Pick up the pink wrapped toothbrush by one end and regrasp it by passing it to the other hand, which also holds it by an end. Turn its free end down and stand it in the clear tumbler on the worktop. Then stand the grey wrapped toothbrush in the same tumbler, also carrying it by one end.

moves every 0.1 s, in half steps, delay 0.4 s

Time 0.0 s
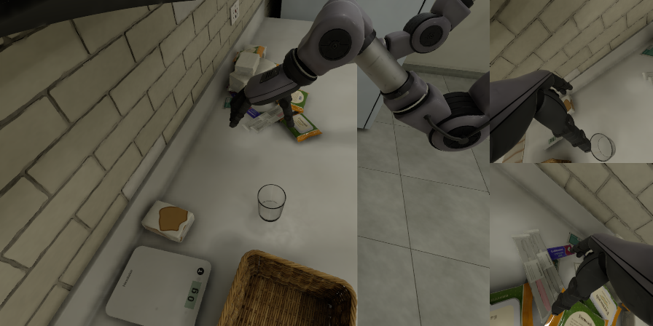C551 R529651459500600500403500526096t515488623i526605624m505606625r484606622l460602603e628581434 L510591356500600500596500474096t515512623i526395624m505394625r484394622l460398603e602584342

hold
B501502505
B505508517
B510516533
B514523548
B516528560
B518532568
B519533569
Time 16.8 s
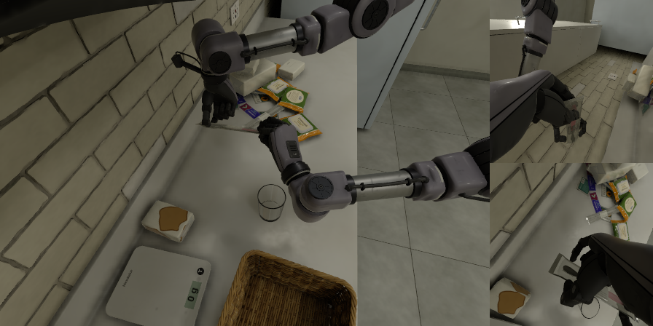C551 R476616376482580443527560575023t515520609i523572609m505544566r488542559l472539553e559549391 L511612366438536570482580443004t515463624i521442625m505444625r489460559l473463555e609585316

Rt500498500i500502500
Rt500494501i500505502
Rt500493504i500507505m500500504r500499504l500499503
Rm500500506r500499505l500499504 Li499508497r500499499l500499499
Ri500503503m500500506r500499505l500499505
Ri500501501m500500504r500499504l500499504
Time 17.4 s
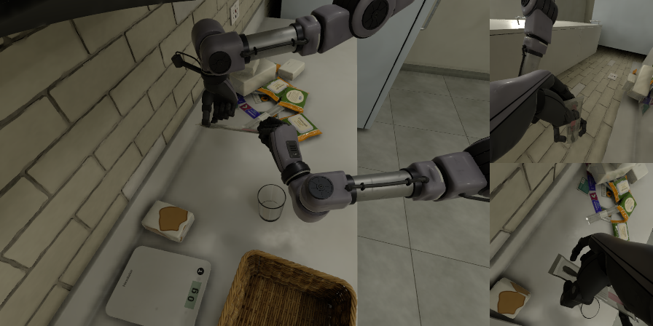C551 R476616376482580443527560575025t515519609i523573609m505544566r488542559l472539553e559549391 L511612366438536570482580443004t515463624i521443625m505444625r488458557l472461552e609585316

Rm500500503
R501496502t501498502i500502502
R502490508l500500501
R504478519
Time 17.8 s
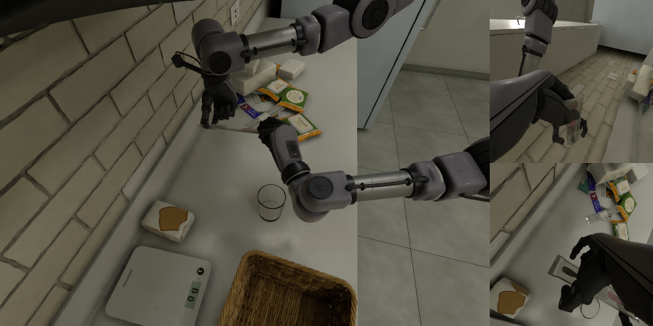C551 R476616376482580443527560575035t515512613i524580614m505544570r489541563l473538556e559549391 L511612366438536570482580443004t515463625i521443625m505444625r488457556l472460551e609585316

R509464530500498500500t500500501
R513458544503494501500 L501498495500502496500
R516460558505486501500 L502496485497504488500
R520474567510480501500 L505492474496506479500
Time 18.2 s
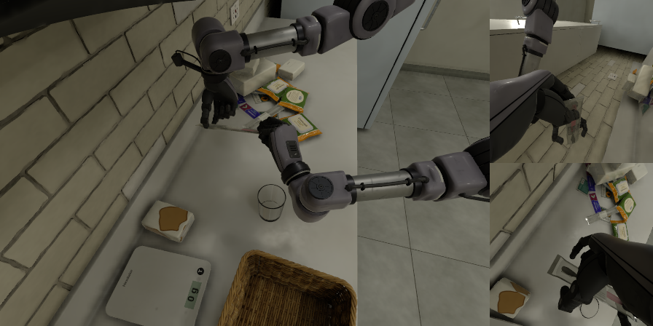C551 R476615377482580443527560575038t515510615i524582616m505544574r489540566l473538559e560551391 L511612366438536570482580443004t515463625i521443625m505444625r488457556l472460551e609585316

R526496573515474502500 L506486464497508472500
R529528571521470504500t500503495i500496495 L508480455495508465500
R527558561522468505500t500502499i500498500 L508478455494508464500
R524576555522468505500t500505499i500495499m500500498r500500498l500500498 L510478454494508464500
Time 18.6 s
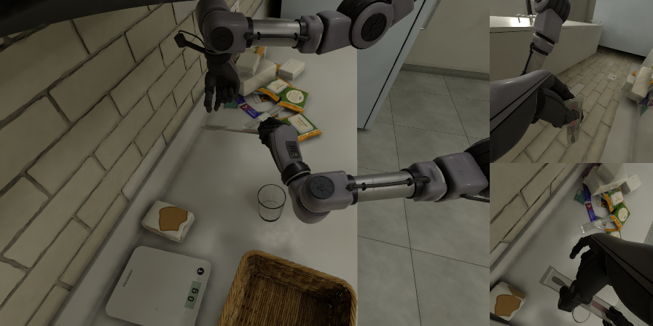C551 R478608384483581444524559577038t515510616i524583616m505544574r489540566l473538560e563558395 L511612365440538570484580443004t515463625i521443625m505444625r488457556l472460551e609585315

R524584551522470505500t500502497i500498497m500500501r500500501l500499500 L511480456496508463500
R525582548522470505500t500502499i500499499m500500501r500500501l500499500 L510482459494506464500
R526578550522470505500t500503499i500498499m500500498r500500499l500500499 L511484460493506462500
R525572553522470505500t500499499i500501500m500500499r500500501l500501500 L513482459493506462500
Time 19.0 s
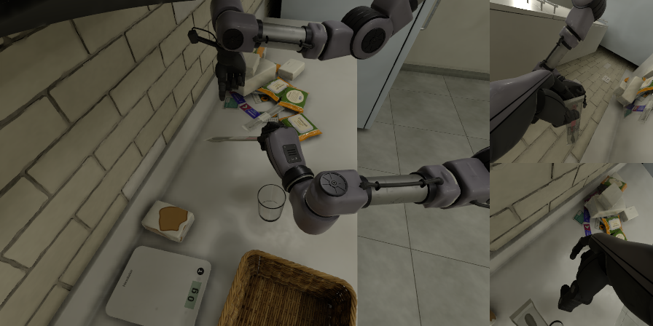C551 R485612401493588453503547588034t516512613i524580614m505544574r489540566l473538560e569567401 L514609356456554572501580440004t515463625i521443625m505444625r488457556l472460551e610586312

R526568554522470505500t500501499i500498498r500500499 L512478458493506462500
R528572553522470505500t500503499i500496498m500500498r500500497l500501498 L510476459492506463500
R529576552522468505500t500499500i500501500m500500501r500500501l500500501 L510474459492506463500
R530574550520468506500t500501499i500499500m500500501r500500501l500499500 L512480462493506462500
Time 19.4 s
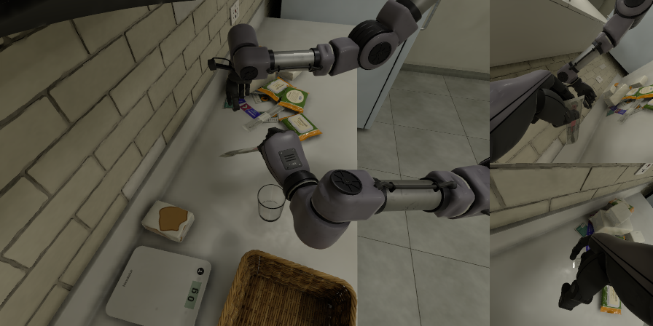C551 R490630413499594467480532593031t516515612i524578613m505544574r489540566l473537559e578576404 L517605347477566571519575436004t515463625i521443625m505444625r488457556l472460551e609586306

R533578550522468505500t500498497i500502498m500500502r500500502l500499502 L513488459492504463500
R531572547520472506500t500499498i500502498l500500501 L515498463490504464500
R526556538515476505500i500502499 L514506468491502466500
R519538528511482503500 L511510475492502472500
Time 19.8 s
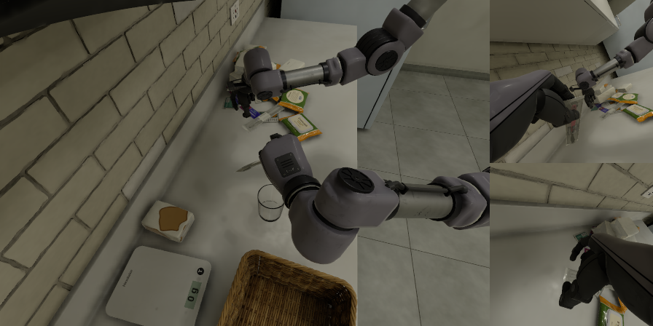C551 R496645425502598483458516589027t516517611i523575611m505544572r489540564l473538558e587582409 L520601338499574568536563431004t515463625i521443625m505444625r488457556l472460551e606584301

R511520514505490501500 L508510483494502483500
R503508505 L504504491495500491500
R501502502 L501502497498500497500
hold
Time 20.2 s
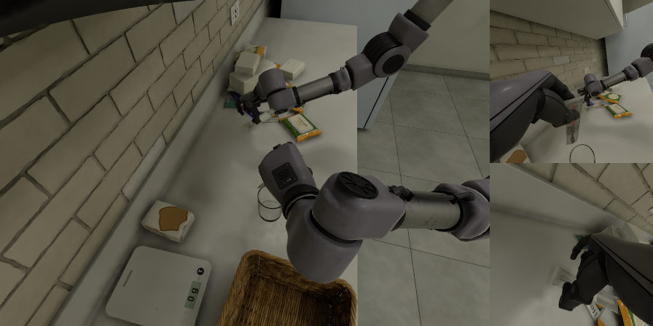C551 R502659435501600496441504581030t516516609i524577610m505543574r489540566l473537560e595587414 L524599330519575563548549427004t515463625i521443625m505444625r488457556l472460551e602581296

hold
hold
hold
hold
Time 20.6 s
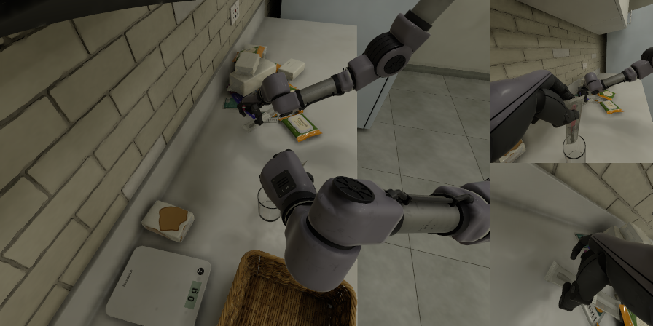C551 R504663438500600500436500577030t516515609i524578610m505543574r489540566l473538560e597588416 L526601327528575560553540425004t515463625i521443625m505444625r488457556l472460551e601581295

R499498498
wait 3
L500508500503500501500
L502518499504500500500
L502532499505500501500
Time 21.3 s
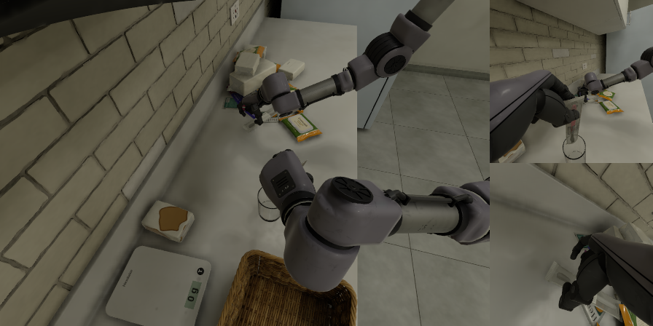C551 R504663438500600500436500577030t516515609i524578610m505543574r489540566l473538560e597588416 L526601327528575560552540425004t515463625i521443625m505444625r488457556l472460551e601580295

L500546500505502501500
L500554500505502501500
L500554500504500502500
L500550500504498502500
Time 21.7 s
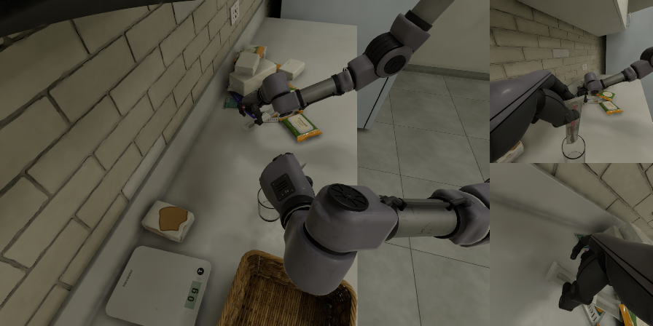C551 R504663438500600500436500577030t516515609i524578610m505543574r489540566l473538560e597588416 L526603327529573562552542426004t515463625i521443625m505444625r488457556l472460551e601581294

L498544501
L498538501501500502500
L499536503
L499532503501500502500
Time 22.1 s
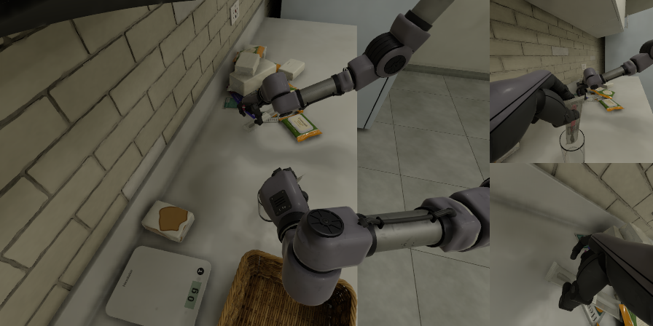C551 R504663438500600500436500577030t516515609i524578610m505543574r489540566l473538560e597588416 L526615327528571564551545427004t515463625i521443625m505444625r488457556l472460551e600580294

L498528501t502488496i499509497m500505498
L498522501
L498512501
hold
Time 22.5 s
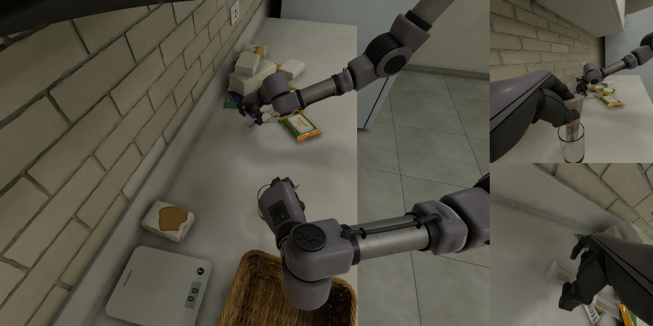C551 R504663438500600500436500577030t516515609i524578610m505543574r489540566l473538560e597588416 L526623328527571565551547428004t515463625i521443625m505444625r488457556l472460551e597578294

hold
hold
Lt501494498i500504498m500503499
Lt500499500i500500501m500501500
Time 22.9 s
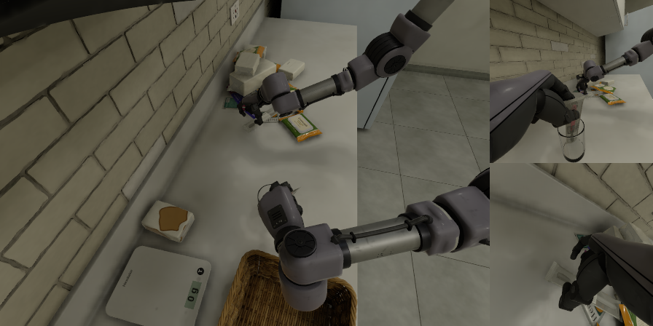C551 R504663438500600500436500577030t516515609i524578610m505543574r489540566l473538560e597588416 L525627328527571566551547428004t515463625i521443625m505444626r488457556l472460551e595576294

Lt500501500i500499500m500499500
hold
Lt500500499i500499499m500499499
Lt500501500i500498500m500498500
Lt500505500i500495500m500495500
Lt500508500i501492500m500492500r500502505l500501504
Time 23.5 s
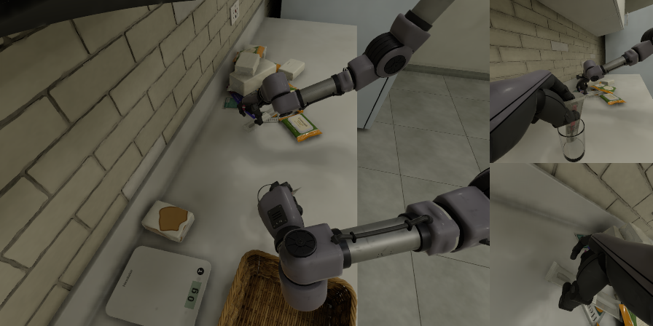C551 R504663438500600500436500577030t516515609i524578610m505543574r489540566l473538560e597588416 L525627328527571565551547428007t515464625i521442626m505443626r488457556l472460551e595576294

Lt500510500i501490500m500490500r500501505l501503505
Lt500510500i501490500m500489500r500501505l501502506
Lt500509500i501491500m500491500r500501505l500501505
Li500495500r500501505
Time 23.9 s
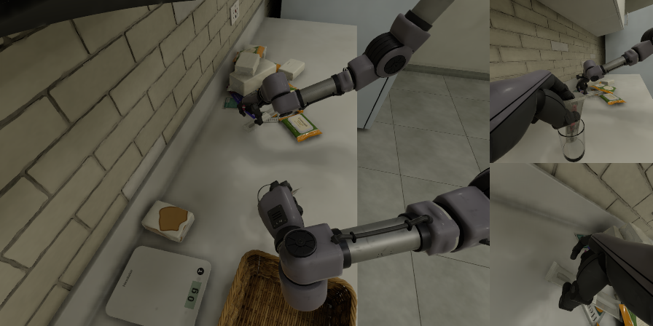C551 R504663438500600500436500577030t516515609i524578610m505543574r489540566l473538560e597588416 L525627328527571565551547428009t515465625i522441625m505442626r488457556l472460551e595576294

Lr500501504l500500502
hold
hold
hold
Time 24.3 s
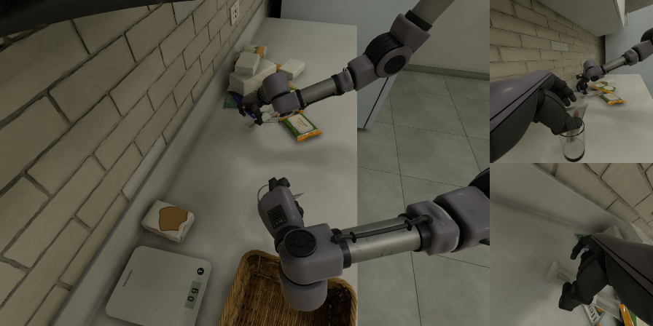C551 R504663438500600500436500577030t516515609i524578610m505543574r489540566l473538560e597588416 L525627328527571565551547428032t515477625i523429625m505429626r488458561l473462557e595576294

L498498497t500502500i500498500m500497500
L497492490t500506500i501494500m500494500
L494482483m500494500
L489472474
L488466461
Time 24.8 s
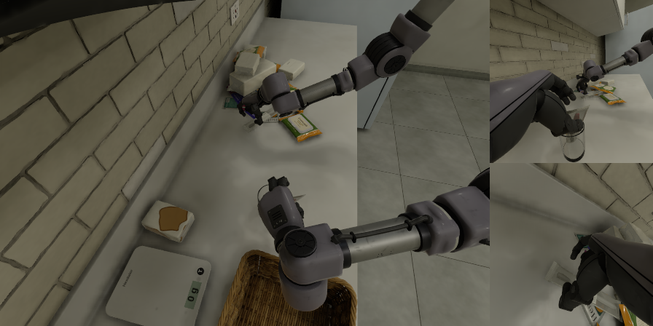C551 R504663438500600500436500577030t516515609i524578610m505543574r489540566l473538560e597588416 L525627328527571565551547428040t515481625i523426625m505426626r489460566l473462559e595576294

L491466447
L500468430
L504470414
L507472407
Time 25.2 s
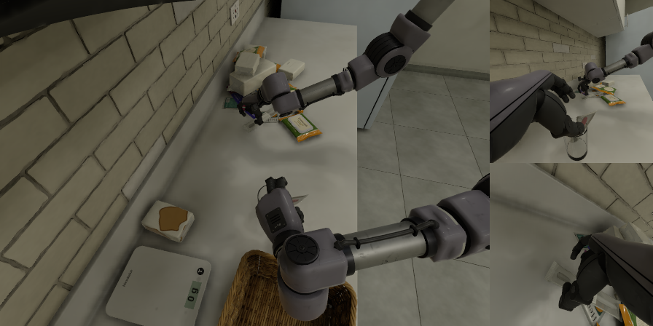C551 R504663438500600500436501577030t516515609i524578610m505543574r489540566l473538560e597588416 L523622323527571565551547428052t515487625i523420625m505419626r489460566l473462559e594575292

R500500500 L508472409
L507480430
L506486452
L503492477
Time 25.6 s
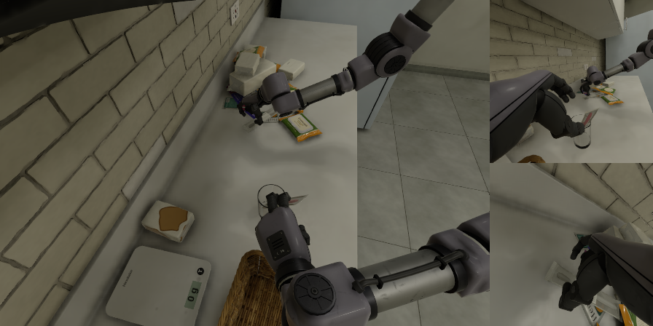C551 R504663438500600500436501577030t516515609i524578610m505543574r489540566l473538560e597588416 L523616310527571565551547428052t515487625i524420625m505419626r489460566l473462559e593572283

L502498492
hold
hold
hold
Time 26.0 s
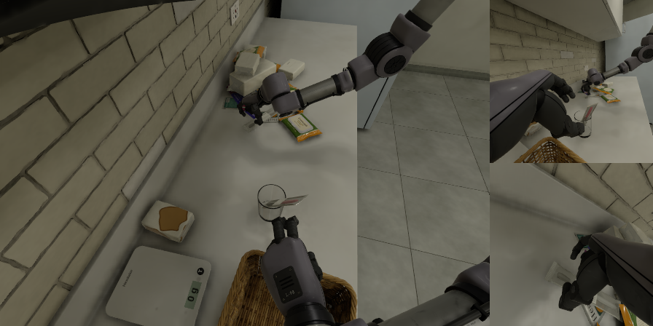C551 R504663438500600500436501577030t516515609i524578610m505543574r489540566l473538560e597588416 L525611294527571565551547428052t515487625i524420625m505419626r489460566l473462559e592567274

hold
hold
L499500503
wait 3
R500506500504500502500
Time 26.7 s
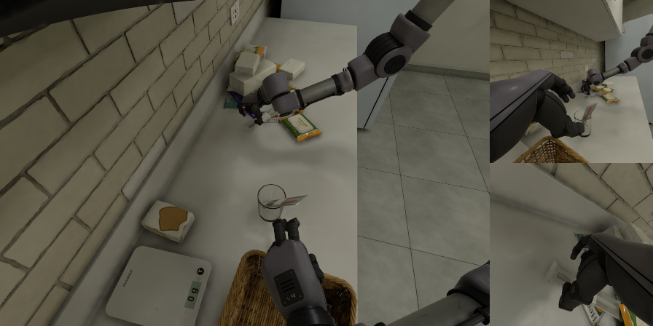C551 R504663438500600500436500577030t516515609i524578610m505543574r489540566l473538560e597588416 L525611293527571565551547428052t515487625i524420625m505419626r489460566l473462559e592566273

R500514500508498505500
R502524496507498508500
R502528496506498506500
R501530497505498504500
R499524498
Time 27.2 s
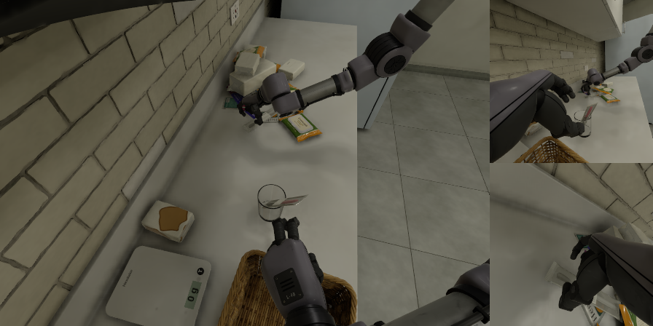C551 R504663438500600501436499577030t516515609i524578610m505543574r489540566l473538560e597588415 L525611294527571565551547428052t515487625i524420625m505419626r489460566l473462559e592566273

R500518500
R500512500
R500506500
hold
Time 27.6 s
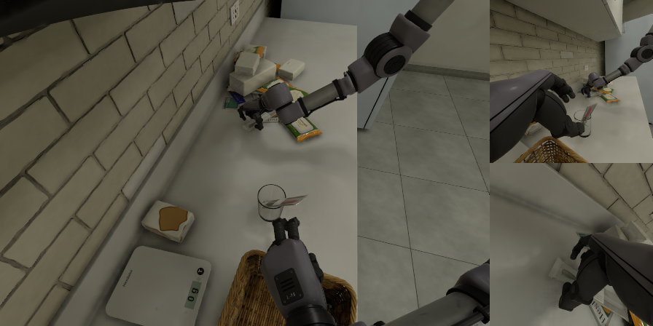C551 R504669437496600505435493575030t516515609i524578610m505543574r489540566l473538560e596587414 L525611294527571565551547428052t515487625i524420625m505419626r489460566l473462559e592566273

hold
Rt500501500i500498500
Rt500505500i500495500
hold
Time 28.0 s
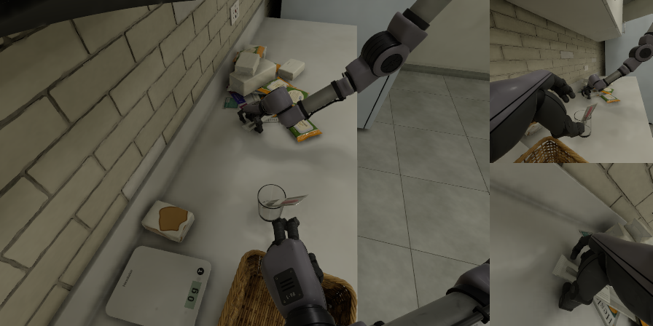C551 R504671437495600506435493575030t516515609i524578610m505543574r489540566l473538560e594586414 L525611294527571565551547428052t515487625i524420625m505419626r489460566l473462559e592566273

Ri500495500
Ri500499500
Rt500503499i500497499m500500499r500500499l500500499
Rt500505499i499495498m500500497r500500497l500500497
hold
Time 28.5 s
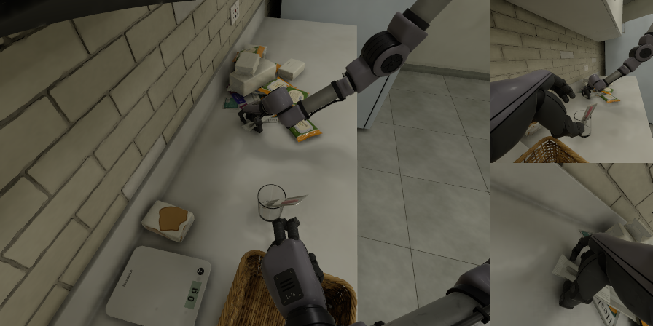C551 R504672437495600506435493575026t516518609i523575610m505543574r489540566l473538560e594586414 L525611294527571565551547428052t515487625i524420625m505419626r489460566l473462559e592566273

Rm500500497r500500497l500500497
Rm500500497r500500497l500500498
Rm500500497l500500498
Rm500500497r500501497l500501498
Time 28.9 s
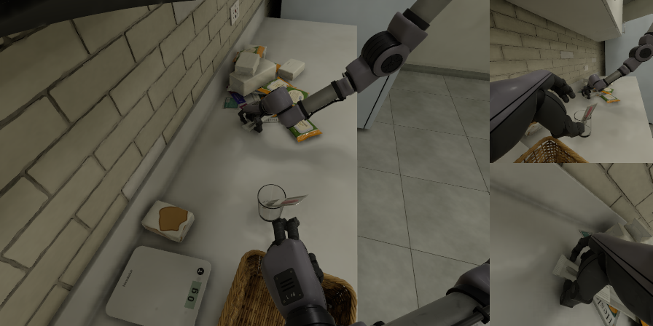C551 R504671437495600506435493575024t515520608i523573610m505544573r489540565l473538559e594586414 L525611294527571565551547428052t515487625i524420625m505419626r489460566l473462559e592566273

hold
Rm500501498
R500498500r500501499l500501499
R499494498
R494490494t501505498i500496499
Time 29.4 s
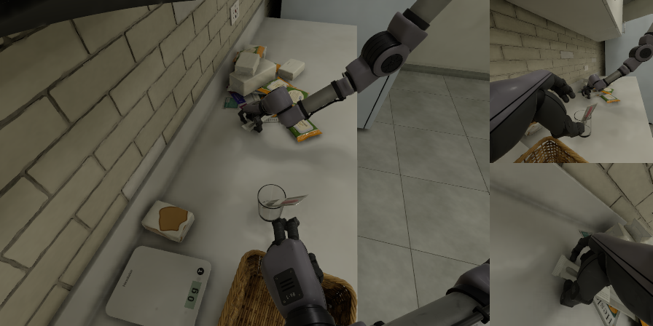C551 R504671437495600505435493575023t515520609i523572609m505544567r488541559l473538554e594586414 L525611294527571565551547428052t515487625i524420625m505419626r489460566l473462559e592566273

R487484489
R478480483
R476478480
R478474479
R481468484
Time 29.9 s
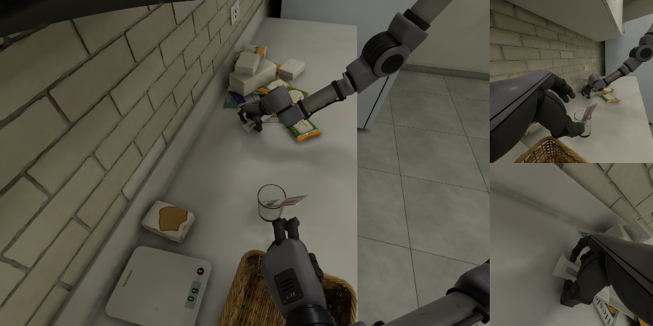C551 R504670437495600506435493575023t515520609i523572609m505545566r488542558l472539553e594586414 L525611294527571565551547428052t515487625i524420625m505419626r489460566l473462559e592566273

R487470489
R494476494
R498488497
hold
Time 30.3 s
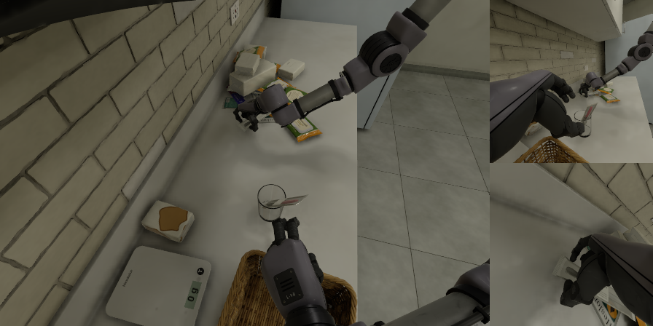C551 R500666433495600505435493575023t515520608i523572609m505545566r488542558l472539553e591585412 L525611294527571565551547428052t515487625i524420625m505419626r489460566l473462559e592566273

hold
R499492487495496499500
R500482472490492499500
R500470451483486499500
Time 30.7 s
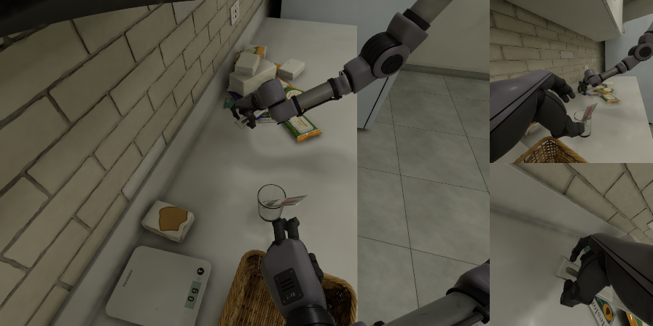C551 R497660431495600505435493575023t515520608i523572609m505545566r488542558l472539553e592585411 L525611294527571565551547428052t515487625i524420625m505419626r489460566l473462559e592566273

R504462437477482497500
R504454430473478498500
R507450430469476500500
R507450435469476500500
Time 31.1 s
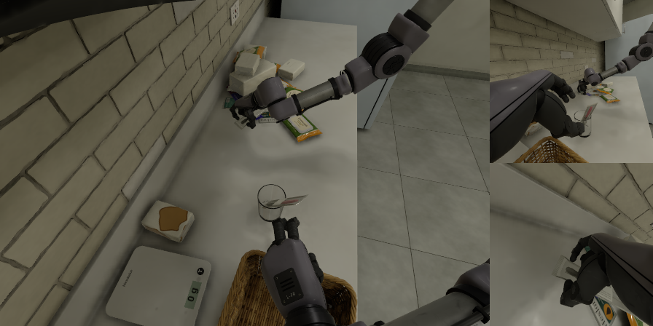C551 R497659428496600502433496574023t515520608i523572609m505545566r488542558l472539553e593586410 L525611294527571565551547428052t515487625i524420625m505419626r489460566l473462559e592566273

R509452438469474500500
R510456440469474500500
R514458442469476500500
R514460442468474498500
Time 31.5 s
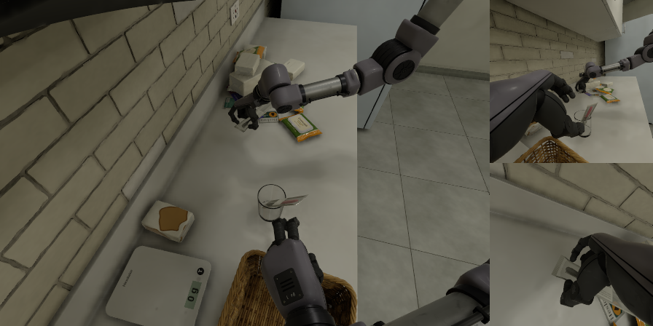C551 R498649413498598482422509562023t515520608i523572609m505545566r488542558l472539553e600588407 L525611293527571565551547428052t515487625i524420625m505419626r489460566l473462559e592566273

R516462441468474498500
R517464443471474499500
R519466442471474499500
R518464440471474499500
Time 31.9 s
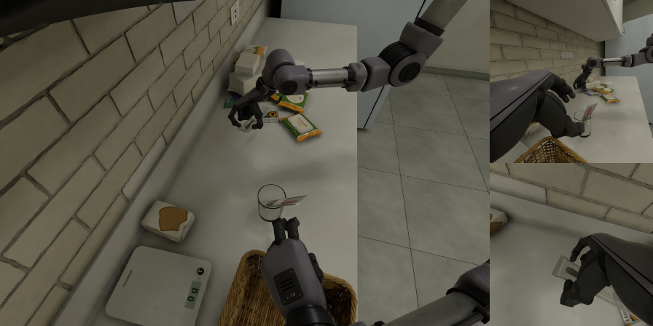C551 R501639399502592461412521543023t515520608i523572609m505545566r488542558l472539553e603589407 L525611294527571565551547428052t515487625i524420625m505419626r489460566l473462559e592566273

R518460440469474500500
R516456439469474500500
R515454440469474500500
R514450438469474500500
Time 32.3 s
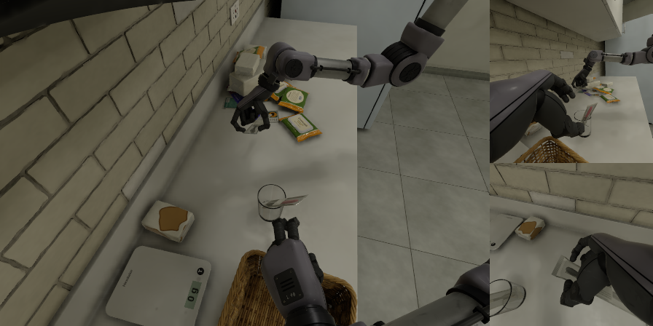C551 R505631385512582444406528520023t515520608i523572609m505545566r488542558l472539553e604590408 L525611293527571565551547428052t515487625i524420625m505419626r489460566l473462559e592566273

R514448438469476500500
R513450441469476500500
R514450442469474500500
R515456444471474499500
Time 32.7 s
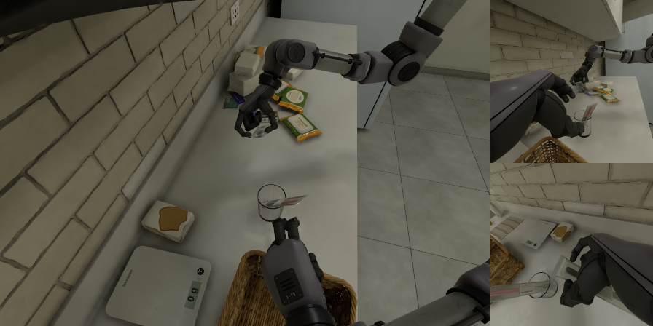C551 R509621371524568431404529495023t515520608i523572609m505545566r488542558l472539553e602589408 L525611294527571565551547428052t515487625i524420625m505419626r489460566l473462559e592566273

R519460442471474499500
R519470442471474499500
R520478444469474500500
R521488443468476498500
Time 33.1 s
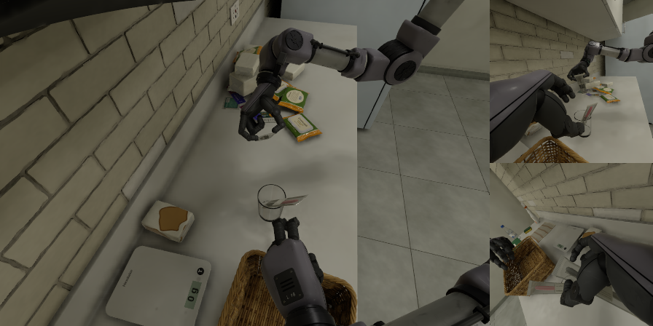C551 R513609358538552424407524471023t515520608i523572609m505545566r488542558l472539553e599588406 L525611294527571565551547428052t515487625i524420625m505419626r489460566l473462559e592566273

R525498441468478498500
R525504445471484499500
R523506453476488498500
R515506470485492498500
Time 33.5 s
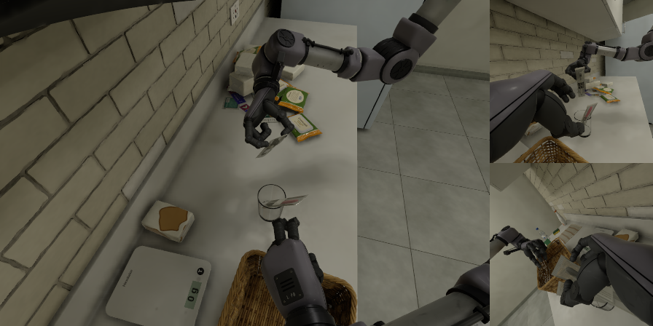C551 R518602346553536423415516449023t515520608i523572609m505545566r488542558l472539553e594585404 L525611294527571565551547428052t515487625i524420625m505419626r489460566l473462559e592566273

R507504484492496498500
R501502495
R501500497498500501500
hold
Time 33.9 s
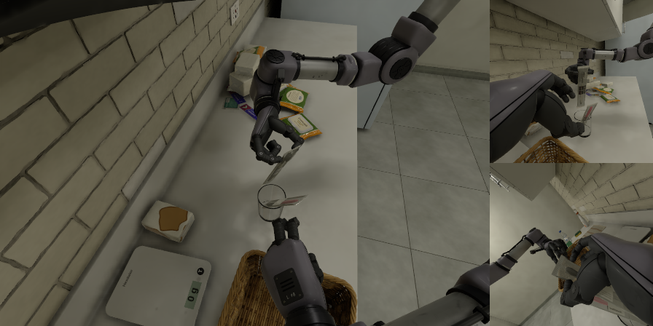C551 R523601334563519425423504436023t515520608i523572609m505545566r488542558l472539553e591583400 L525611293527571565551547428052t515487625i524420625m505419626r489460566l473462559e592566273

R500500500500500500500
R500502500
R500508500
R500518500
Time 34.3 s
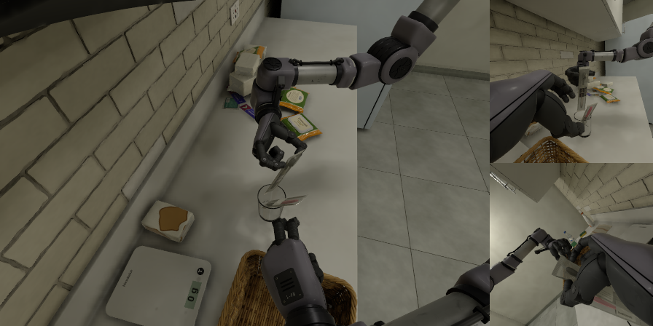C551 R524602332565515426424502434023t515520608i523572609m505545566r488542558l472539553e590582399 L525611294527571565551547428052t515487625i524420625m505419626r489460566l473462559e592566273

R498532501501500502500
R498546501504500502500
R500552500504500502500
R502552499504500502500
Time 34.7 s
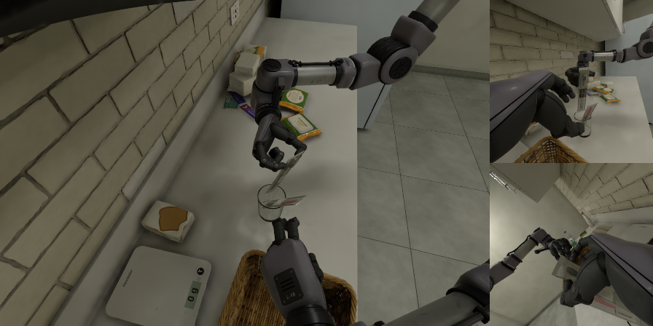C551 R524603332565515426425502434023t515520608i523572609m505545566r488542558l472539553e590582399 L525611294527571565551547428052t515487625i524420625m505419626r489460566l473462559e592566273

R503546498505500504500
R504540495508500505500
R506534494509500506500
R505532492509500506500
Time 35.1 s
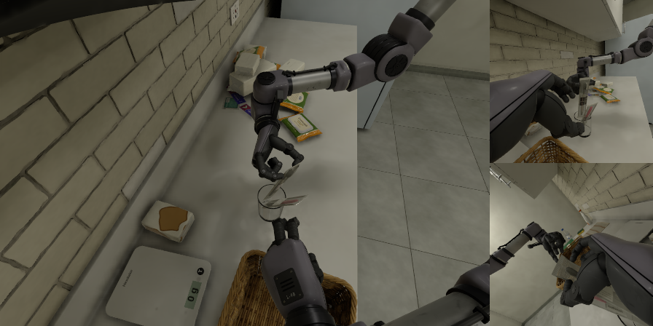C551 R524611332565517426425502434023t515520608i523572609m505545566r488542558l472539553e587581399 L525611294527571565551547428052t515487625i524420625m505419626r489460566l473462559e592566273

R505532492506502506500
R505528492506500506500
R506522494505500504500
R502514496504500502500
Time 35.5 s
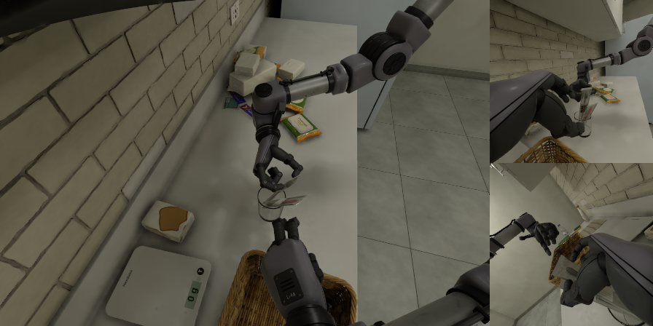C551 R525620331564523427425502434023t515520608i523572609m505545566r488542558l472539553e585579399 L525611294527571565551547428052t515487625i524420625m505419626r489460566l473462559e592566273

R502508499
hold
hold
Rt501503500i500497500
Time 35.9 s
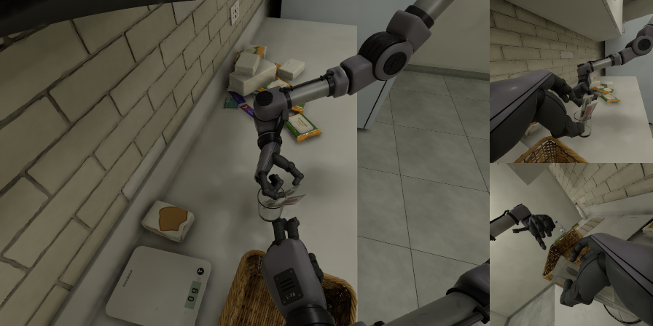C551 R526626329563528428424502435023t516521608i523571609m505545566r488542558l472539553e584578397 L525611294527571565551547428052t515487625i524420625m505419626r489460566l473462559e592566273

Rt500501500i500499500
Rt500499500i500501500
hold
Rt500498500i500501500
Ri500502500
Rt500495501i500505501m500499504r500499504l500499503
Rt500492505i501508505m500499505r500499505l500499504
Rt500493505i501508506m500500506r500499505l500499504
Rt500496504m500500504r500499504l500499503
Rt500498503m500500503
